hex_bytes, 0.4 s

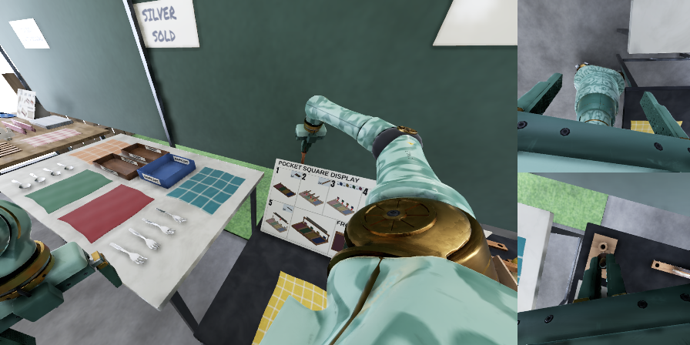R 208 362 704, 0 94 34, 100 -1 5, 9. L -325 377 116, 0 100 0, 64 0 77, 110. Base. Head -50 35. Camera 1408, 0 57 82, 100 0 0

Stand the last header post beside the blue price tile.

7DA8577417E07ED853FFF800800800800800800000800800800800800
